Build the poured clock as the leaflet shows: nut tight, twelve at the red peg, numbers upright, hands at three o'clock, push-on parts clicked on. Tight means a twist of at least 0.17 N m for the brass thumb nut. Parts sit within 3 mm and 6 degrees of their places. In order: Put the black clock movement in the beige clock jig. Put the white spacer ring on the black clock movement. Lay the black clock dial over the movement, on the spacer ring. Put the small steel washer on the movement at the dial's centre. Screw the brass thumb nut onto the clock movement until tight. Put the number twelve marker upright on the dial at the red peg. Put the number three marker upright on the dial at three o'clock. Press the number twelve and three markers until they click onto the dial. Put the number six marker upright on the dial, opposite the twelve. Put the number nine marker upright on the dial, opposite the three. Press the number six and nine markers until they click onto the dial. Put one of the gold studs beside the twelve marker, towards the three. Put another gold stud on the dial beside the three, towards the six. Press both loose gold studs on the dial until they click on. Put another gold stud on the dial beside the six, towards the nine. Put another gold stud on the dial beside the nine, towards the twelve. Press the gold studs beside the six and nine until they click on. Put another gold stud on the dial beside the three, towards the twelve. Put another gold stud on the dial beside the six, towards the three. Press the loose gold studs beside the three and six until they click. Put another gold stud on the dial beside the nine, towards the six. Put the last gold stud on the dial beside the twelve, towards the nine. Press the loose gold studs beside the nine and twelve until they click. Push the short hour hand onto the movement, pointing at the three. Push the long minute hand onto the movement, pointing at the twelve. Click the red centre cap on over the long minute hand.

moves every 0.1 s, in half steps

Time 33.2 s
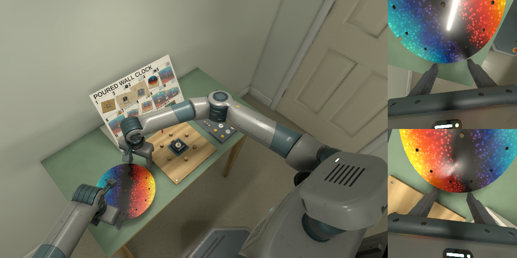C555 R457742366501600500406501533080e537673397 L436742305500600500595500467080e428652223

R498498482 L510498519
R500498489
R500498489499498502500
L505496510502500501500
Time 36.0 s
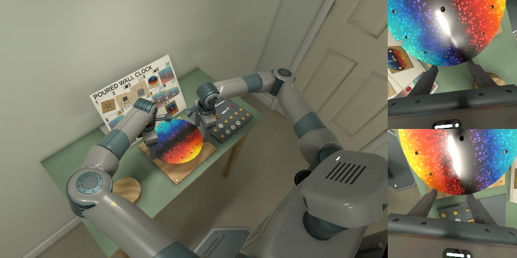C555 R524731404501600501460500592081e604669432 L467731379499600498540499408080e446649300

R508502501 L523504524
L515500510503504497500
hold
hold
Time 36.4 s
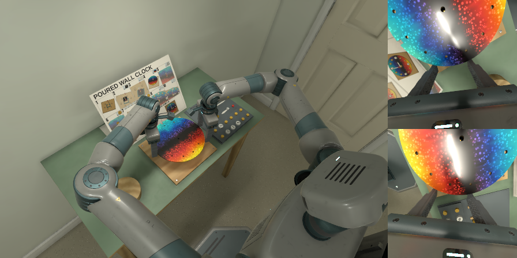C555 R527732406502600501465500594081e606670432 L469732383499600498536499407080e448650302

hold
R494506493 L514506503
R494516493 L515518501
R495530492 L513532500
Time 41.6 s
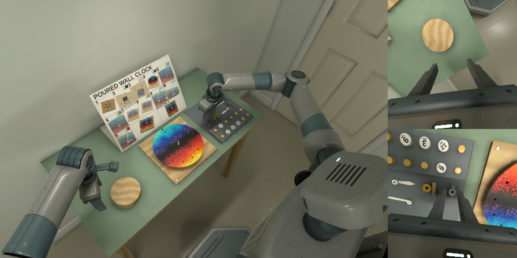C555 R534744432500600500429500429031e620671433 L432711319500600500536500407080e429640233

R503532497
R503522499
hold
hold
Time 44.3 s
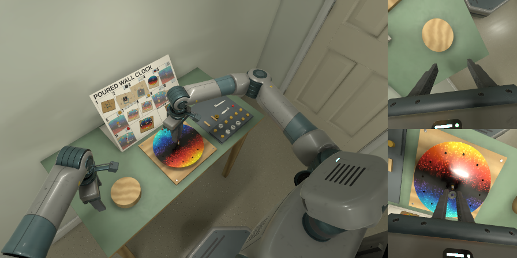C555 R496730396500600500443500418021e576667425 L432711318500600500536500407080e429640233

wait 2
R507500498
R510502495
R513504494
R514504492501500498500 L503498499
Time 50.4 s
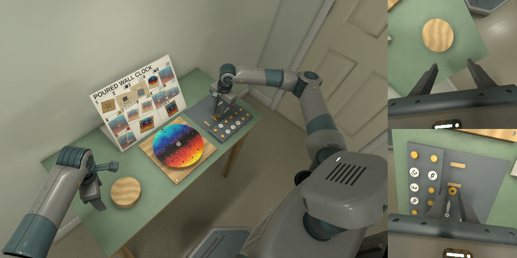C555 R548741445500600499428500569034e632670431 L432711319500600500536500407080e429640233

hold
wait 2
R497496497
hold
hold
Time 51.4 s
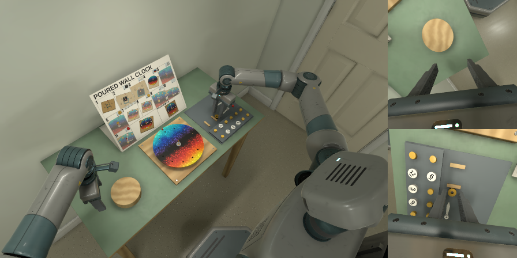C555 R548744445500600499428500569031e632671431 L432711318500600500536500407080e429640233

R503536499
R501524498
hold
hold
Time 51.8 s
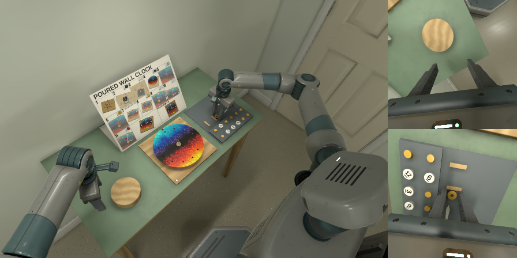C555 R548749445500600499428501569031e631673431 L432711319500600500536500407080e429640233

R501498498502502501481
hold
hold
R503498499500500500500
hold
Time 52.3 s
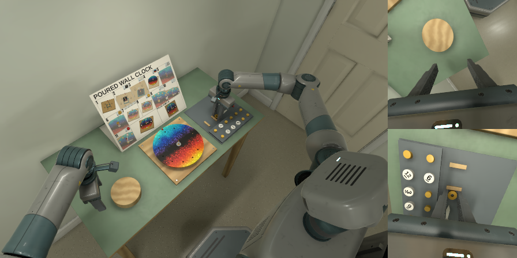C555 R548749445500600500428500570024e632674431 L432711319500600500536500407080e429640233

hold
hold
R501482498e495488502
R499464497500498500500
R491444490500488500500
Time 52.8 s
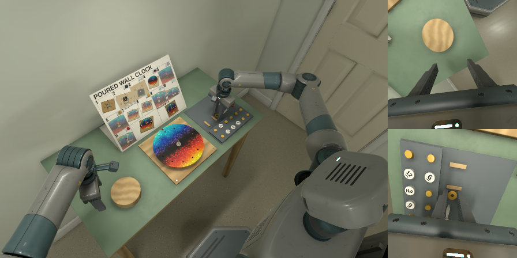C555 R548747445500600500428500569024e632672431 L432711319500600500536500407080e429640233

R481438478500474500500
R465448463500454500500
R452464450501436498500
R441476440500422500500
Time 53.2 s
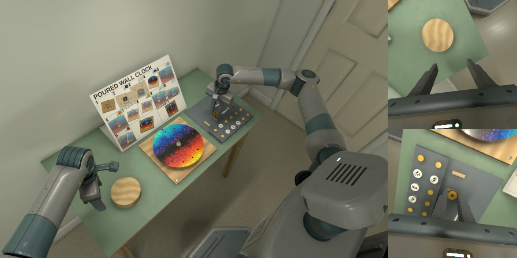C555 R543738440500600500413500550024e628669432 L433711318500600500536500407080e429640233

R436480436500414500500
R435482435498412499500
R435482433498410499500
R433482432500410500500e423492499
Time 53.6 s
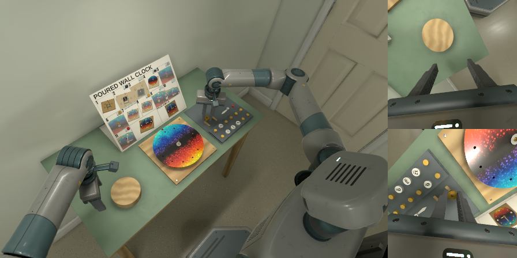C555 R531735429501600500400501498024e616669433 L432711319500600500536500407080e429640233

R433482432499412502500e422492497
R433482432499412502500e423490495
R435482433500412500500
R435482435500410500500
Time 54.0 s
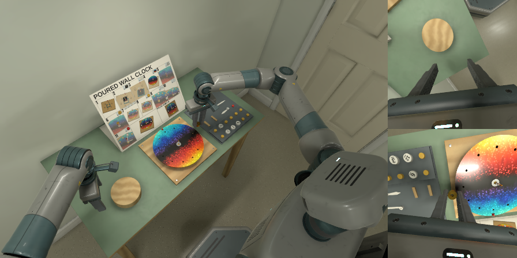C555 R519732417500600500416500446024e603667432 L432711318500600500536500407080e429640233

R435482435500410500500
R435482433499410502500
R435482433499412502500
R437482434499412502500
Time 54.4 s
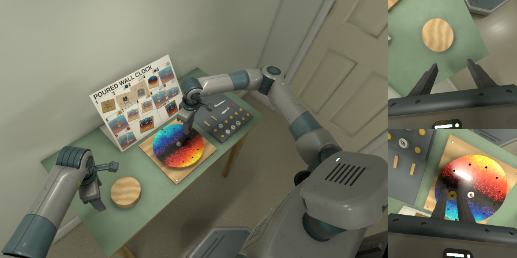C555 R508729407500600500451500413024e588665429 L432711318500600500536500407080e429640233

R438482438500416500500
R447486446502426501500
R458494457501442503500
R474508473499464502500
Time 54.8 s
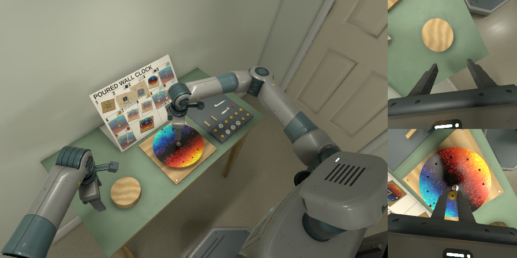C555 R497727396500600500502500400024e576664425 L432711318500600500536500407080e429640233

R488520487499480502500
R498518495
hold
R503500499500500500500
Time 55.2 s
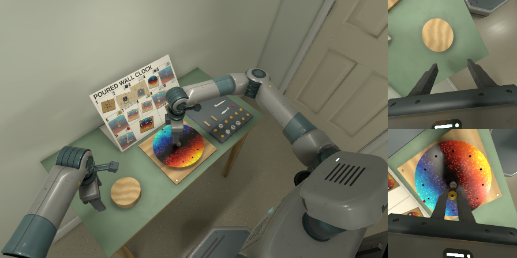C555 R495730394500600500511500401024e574666425 L432711318500600500536500407080e429640233

hold
hold
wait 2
R504498501
hold
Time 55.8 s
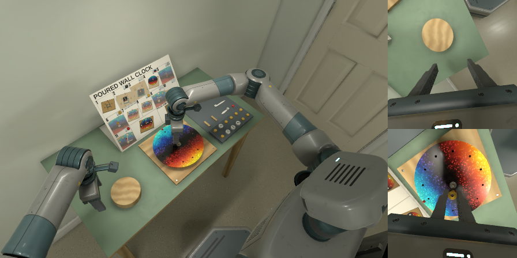C555 R495730394500600500511500401024e574666425 L432711318500600500536500407080e429640233

hold
hold
R504498500
R508500501
R513502500
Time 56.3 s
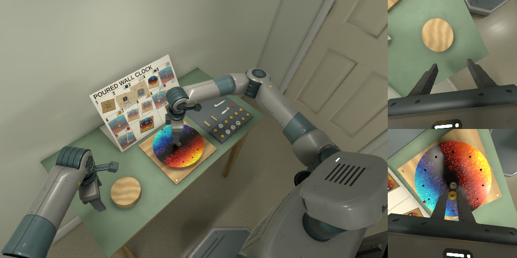C555 R495730394500600500511500401024e575666425 L432711318500600500536500407080e429640233

R515502499
R515502499
R515504501
R511506500
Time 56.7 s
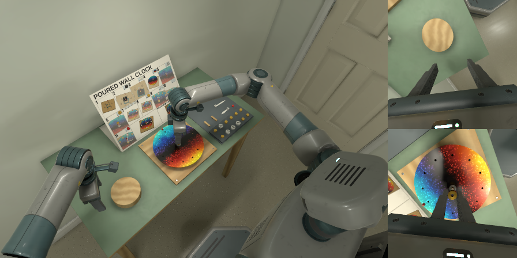C555 R498731394500600500511500401024e577666426 L432711318500600500536500407080e429640233

R508510501
R504512500
R504512500
R504512500
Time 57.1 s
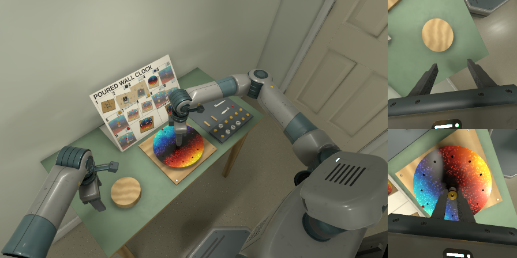C555 R498733394500600500511500401024e577668426 L432711318500600500536500407080e429640233

R504512500
R504512500
R503512499
R503510499
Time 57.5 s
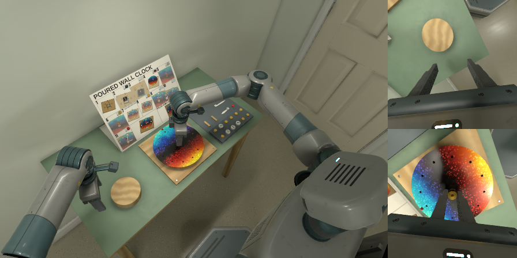C555 R499735394500600500511500401024e578669426 L432711318500600500536500407080e429640233

R502512501
R502512501
R503512499
R503510499
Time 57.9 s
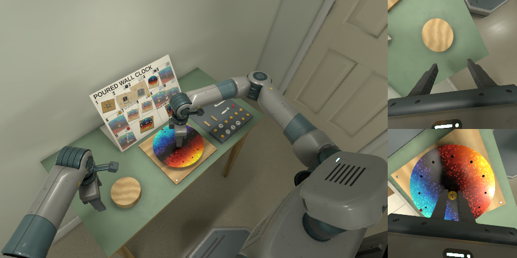C555 R499738394500600500511500401024e578670426 L432711318500600500536500407080e429640233

hold
hold
R502500501500526500500
R502500501500556500500
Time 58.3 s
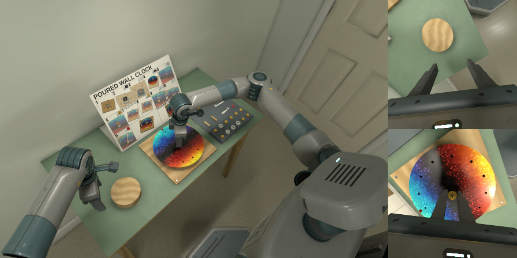C555 R499738394500600500507500400024e578671426 L432711318500600500536500407080e429640233

R502500501500590500500
R502500501500610500500e498502499
R502500501500624500500
R502500501500628500500
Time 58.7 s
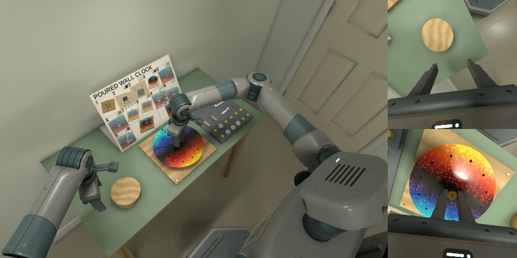C555 R498738394500600500448500414024e578671425 L432711318500600500536500407080e429640233

R502500501500628500500
R504500501500628500500
R504500501500630500500
R503500499502630501500
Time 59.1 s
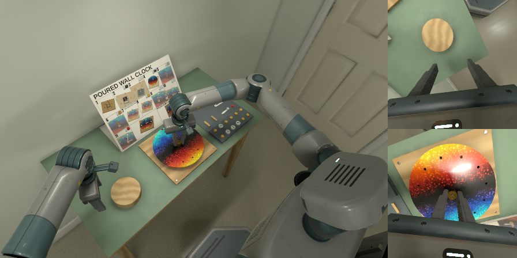C555 R498738394501600500406500467024e578673425 L432711318500600500536500407080e429640233

R503500499502630501500
R503500499500628500500
R502500501500628500500
R502500501500628500500
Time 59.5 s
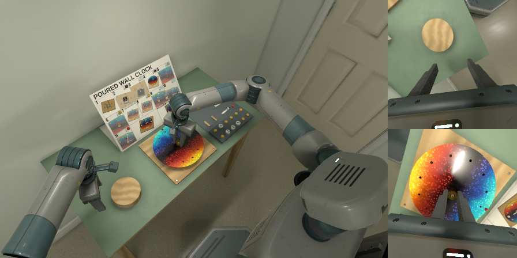C555 R499738394500600500415501553024e578675425 L432711318500600500536500407080e429640233

R502500501502628501500
R504500500502628501500
R504500500500630500500
R504500500500630500500
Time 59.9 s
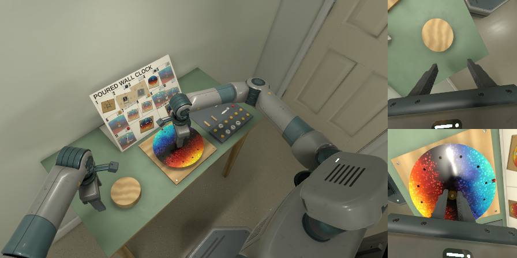C555 R499738394500600500478500597024e578678424 L432711318500600500536500407080e429640233

R502500501500630500500
R502500501500628500500
R502500501500628500500
R502500501500628500500
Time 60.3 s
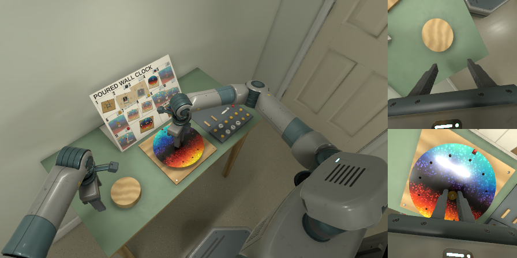C555 R499739394500600499545500589024e578681424 L432711318500600500536500407080e429640233

R503500499501628498500
R503500499501628498500
R503500499501630498500
R503500499500630500500
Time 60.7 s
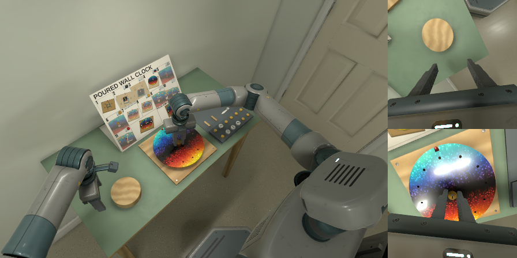C555 R498739394500600500598500521024e578684423 L432711318500600500536500407080e429640233

R504500500500628500500
R503500499500626500500e496514494
R502500501501610498500e496490500
R502500501501590498500
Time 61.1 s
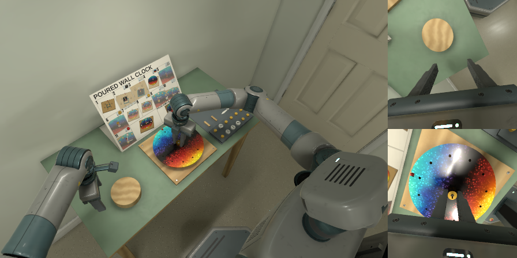C555 R498739394500600500589500455024e577686422 L432711318500600500536500407080e429640233

R504500501500556500500
hold
hold
hold
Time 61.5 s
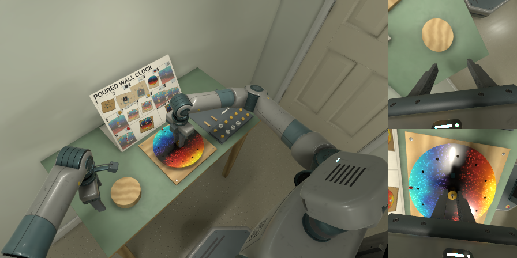C555 R499739394500600500570500429024e578686423 L432711318500600500536500407080e429640233

hold
R503500499501500498510
R503500499501500498508
R503500499500500500500
hold
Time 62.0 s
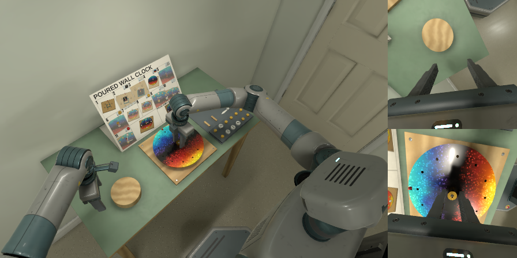C555 R499739394501600500570500429034e577686422 L432711318500600500536500407080e429640233

R502498501500486500500
R502498501500462500500
R501498498500430500500
R501498498500402500500
